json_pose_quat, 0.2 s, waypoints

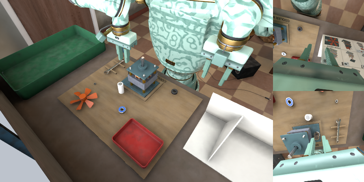R 417 -82 958, 1 1 -100, 10 -100 -1, 24. L 352 260 1010, 1 0 -100, -1 100 0, 46. Base. Camera 777 320 1375, -47 -44 -76, -66 75 -3
{"right": {"position": [0.417, -0.082, 0.958], "rotation": [0.003, -0.999, -0.050, -0.003], "gripper": 0.024}, "left": {"position": [0.352, 0.260, 1.010], "rotation": [0.004, -0.006, 1.000, 0.000], "gripper": 0.046}, "base": [0.000, 0.000, 0.000]}

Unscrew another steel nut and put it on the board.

{"right": {"position": [0.396, -0.065, 0.969], "rotation": [0.001, -0.986, 0.168, -0.001]}}
